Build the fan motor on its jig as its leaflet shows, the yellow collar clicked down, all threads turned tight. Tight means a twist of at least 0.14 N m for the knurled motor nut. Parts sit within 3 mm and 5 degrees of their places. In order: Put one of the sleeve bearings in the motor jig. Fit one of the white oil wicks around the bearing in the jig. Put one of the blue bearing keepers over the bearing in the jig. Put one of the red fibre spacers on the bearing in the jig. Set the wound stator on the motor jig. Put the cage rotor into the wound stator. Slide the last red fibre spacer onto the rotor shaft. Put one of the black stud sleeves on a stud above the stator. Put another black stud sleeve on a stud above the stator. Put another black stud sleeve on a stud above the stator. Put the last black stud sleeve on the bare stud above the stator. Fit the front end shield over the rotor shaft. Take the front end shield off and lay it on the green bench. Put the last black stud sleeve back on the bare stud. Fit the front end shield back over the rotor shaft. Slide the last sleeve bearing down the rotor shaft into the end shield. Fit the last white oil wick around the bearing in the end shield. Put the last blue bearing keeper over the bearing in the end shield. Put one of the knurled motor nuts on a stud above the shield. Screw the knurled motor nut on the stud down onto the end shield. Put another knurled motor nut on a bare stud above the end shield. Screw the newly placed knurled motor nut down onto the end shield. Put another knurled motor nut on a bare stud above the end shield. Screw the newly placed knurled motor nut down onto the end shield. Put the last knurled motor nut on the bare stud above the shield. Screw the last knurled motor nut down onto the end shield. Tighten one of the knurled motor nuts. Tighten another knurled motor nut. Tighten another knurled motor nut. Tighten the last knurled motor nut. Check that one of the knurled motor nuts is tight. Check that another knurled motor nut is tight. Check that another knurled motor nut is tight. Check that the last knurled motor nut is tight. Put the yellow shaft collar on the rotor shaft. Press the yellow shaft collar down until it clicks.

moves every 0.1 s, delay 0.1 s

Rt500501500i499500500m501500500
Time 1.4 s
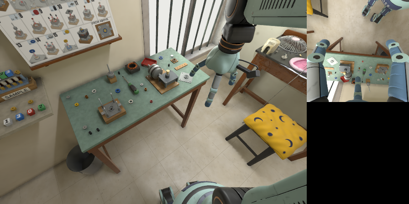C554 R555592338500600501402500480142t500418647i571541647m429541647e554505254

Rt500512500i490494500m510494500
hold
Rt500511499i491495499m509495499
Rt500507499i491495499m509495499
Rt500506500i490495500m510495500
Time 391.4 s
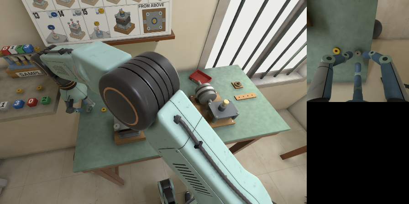C554 R428630339500600501405499532029t500477646i519511646m481511646e499547291

hold
hold
hold
R500504504
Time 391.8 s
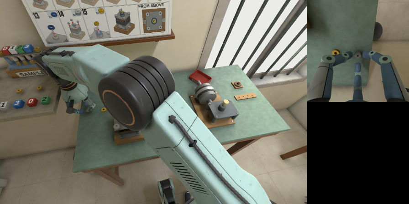C554 R428631339500600500406500533029t500477646i519511646m481511646e498547291

R500508507
R500509505
R500507502
R500509500
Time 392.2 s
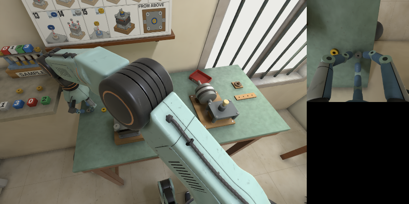C554 R428634341500600500406500533029t500477646i519511646m481511646e498550293

R500511500
R500510500
R500507500
hold
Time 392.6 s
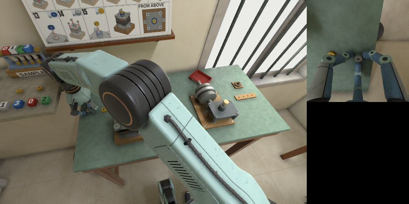C554 R428638341500600500406500533029t500477646i519511646m481511646e497551293

R500502500
Rt500505500i496498500m504498500
hold
hold
Rt500505500i496498500m504498500
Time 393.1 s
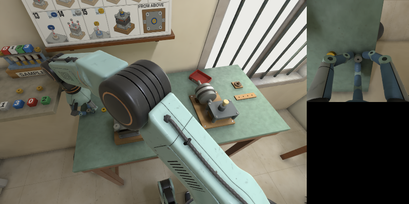C554 R428638341500600500406500533023t500481646i517510646m483510646e497551293

Ri496498500m504498500
Rt500505500i496498500m504498500
Rt500501499i499499499m502499499
Rt500502498i497498498m503498498
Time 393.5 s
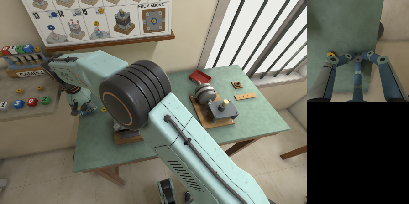C554 R428638341500600500406500533018t500484647i515509647m485509647e497551293

R500502500
R500498500t500502499m502499499
R500494500
R500487500
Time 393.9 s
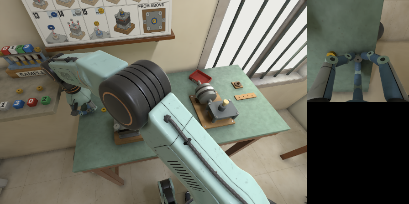C554 R428638341500600500406500533018t500484646i515509646m485509646e497551293

R500484500
R500488500
hold
hold
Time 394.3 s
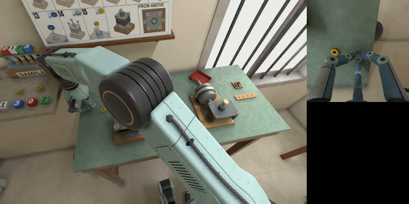C554 R428633341500600500406500533018t500484646i515509646m485509646e498549292

hold
R502489499
R506476497500499500500
R516463491500498500500
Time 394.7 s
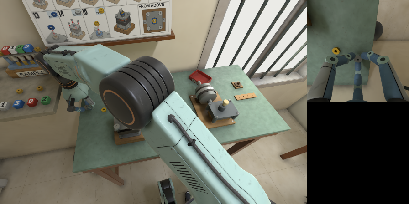C554 R430628340500600500405500532018t500484646i515509646m485509646e499546291

R527456486500497500500
R537454481500496500500
R544458478500496500500
R548462475499495499500
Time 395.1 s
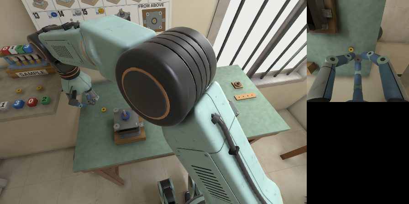C554 R444609333499600501404499527018t500484646i515509646m485509646e514528283

R551466474499494499500
R553473473499494499500
R556478471499494499500
R557485471499494499500
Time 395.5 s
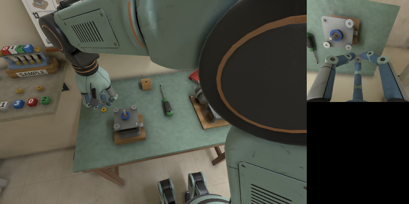C554 R467597321499600500402499519018t500484646i515509646m485509646e535513271

R555494472500494499500
R547507476500495499500
R534517482499496499500
R519523490
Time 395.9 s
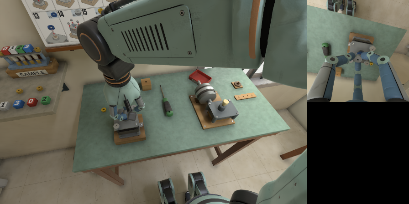C554 R487599311499600501401499511018t500484646i515509646m485509646e551507260

R508522496
R502514499
hold
hold
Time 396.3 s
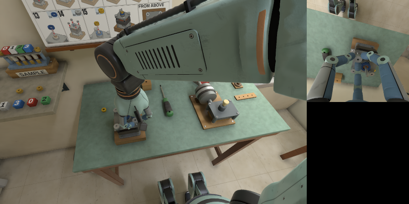C554 R489605310500600500401500511018t500484646i515509646m485509646e551507260

hold
R500503501
R501506502
R501506501
R500505500
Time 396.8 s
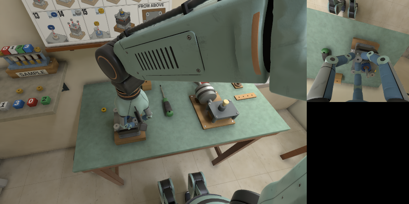C554 R489607310500600500401500511018t500484646i515509646m485509646e550507260

R500505500
R500506500
R500505500500504500500
R500504500500512500500
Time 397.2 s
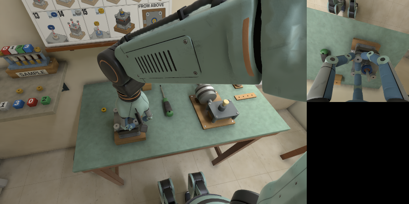C554 R489609310500600500401500512018t500484646i515509646m485509646e549507261

R500503500500526500500
R500502500501540500500
R500501500501548500500t500501500i497500499m502498499
R500500500500548500500
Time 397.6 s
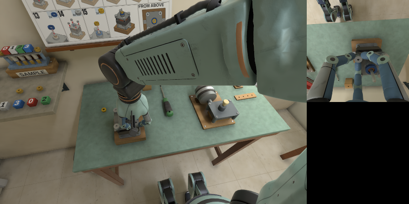C554 R489610310500600500416500554018t500484646i516508646m486509646e549507261

R500500500500538500500
R500500500500524500500
R500500500500512500500
hold
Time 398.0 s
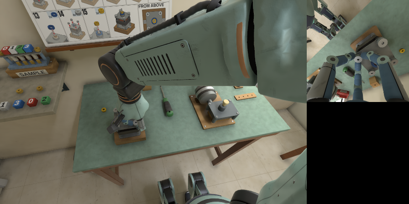C554 R489610310500600500450500587018t500484647i515508646m486509646e549507261

hold
Rm501498499
R500499500t500501500i499500500m500499500
R500494500t500499500i501501500m499501500
R500489500t500497500i503501500m498502500
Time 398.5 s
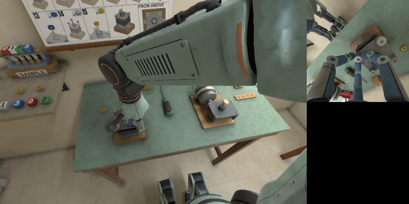C554 R489610310500600500452500588018t500484647i515509646m485509646e549507261

R500489500i502501500
R500492501t500505500i496498500m503498500
R500496501500497500500t500505500i496498500m503498500
R500499500500494500500t500505500i496498500m503497500
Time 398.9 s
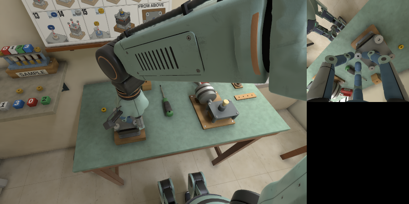C554 R489606310500600500451500587018t500484647i516509647m485509646e550507260

R500500500500493500500t500505500i496498500m503497500
R500500500500494500500t500505500i496498500m503498500
R500500500500494500500t500505500i496498500m504498500
R500500500500493500500t500505500i496498500m504498500
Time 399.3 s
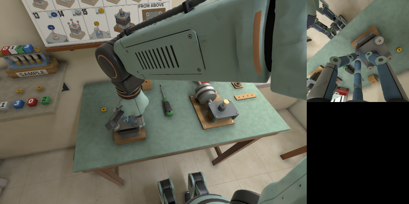C554 R489605310500600500443500582008t500490647i511506647m489506646e550507260

R500500500500493500500t500505500i496498500m504498500
R500500500500494500500i496497500m504498500
R500500500500494500500i495497500m504497500
R500501500500493500500t500502499i497498499m503498499
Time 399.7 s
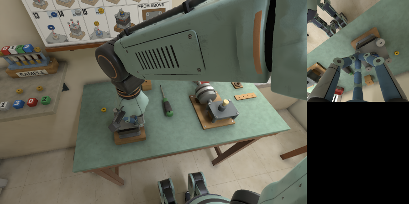C554 R489605310500600500435500576001t500494648i508505647m492505647e550507260

R500503500500493500500t500506497i494496496m505497497
R500506500500498500500m506497497
R500508500500518500500m505497497
R500507500500540500500
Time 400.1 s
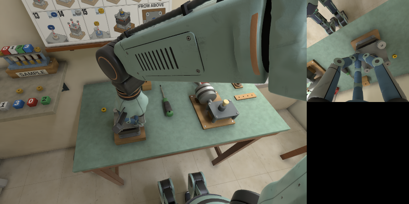C554 R489607310500600500433500574000t500494647i507505647m493505647e550507260

R500508500500551500500t500508496i491494495m508494495
R499508500500554500500t500510495i487492493m512492493
R499508501500553500500
R499508501500553499500t500511495
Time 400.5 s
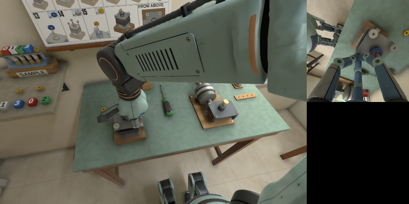C554 R489607310499600500500500600000t500495647i506505647m494505647e550507261

R500508501500554499500
R500508501500554500500
R500508501501554500500
R500508501500553499500
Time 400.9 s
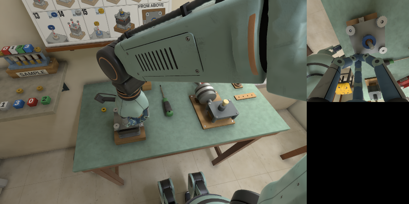C554 R489607310499600500571501571000t500495647i506505647m494505647e550507261

R500508501500554499500
R501507501500554499500
R501505501500553499500
R501503501500546499500t500510495
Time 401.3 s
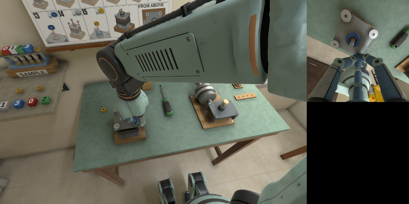C554 R489607310499600500600501500000t500495647i506505647m494505647e550507261

R501501501500508499500
R501499501500466500500
R500498500500446500500t500510494
R500499500500441500500i488492492
